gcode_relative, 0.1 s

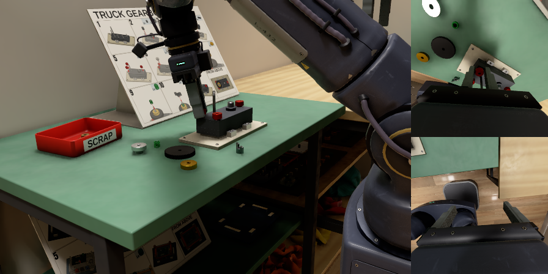R 266 -276 218, 0 0 -100, 0 -100 0, 110. L 490 86 63, -15 -14 -98, 49 -87 5, 23. Camera -21 703 263, 60 -74 -31, -78 -62 -3

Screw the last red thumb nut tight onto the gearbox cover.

T2 G91 G1 X0.0 Y0.0 Z0.0 A2.1 B1.6 C11.6 S23.4
